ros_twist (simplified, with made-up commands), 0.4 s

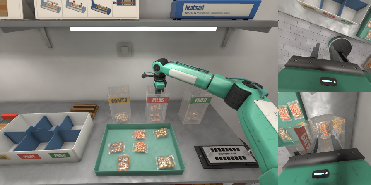R 704 -218 1004, 0 -1 -100, 99 -12 0, 47. L 329 471 1125, 15 0 -99, 2 -100 0, 36. Base. Head -9 34. Camera 142 -12 1439, 81 -12 -57, -15 -99 0

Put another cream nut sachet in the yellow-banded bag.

right_twist: {linear: {x: 0.000, y: -0.001, z: 0.004}, angular: {x: 0.00, y: 0.00, z: 0.00}}
right_gripper: {position: 0.047}
left_twist: {linear: {x: 0.000, y: 0.000, z: 0.000}, angular: {x: 0.00, y: 0.00, z: 0.00}}
left_gripper: {position: 0.036}
cmd_vel: {linear: {x: 0.000, y: 0.000}, angular: {z: 0.000}}
head: {pan: 0.00, tilt: 0.00}
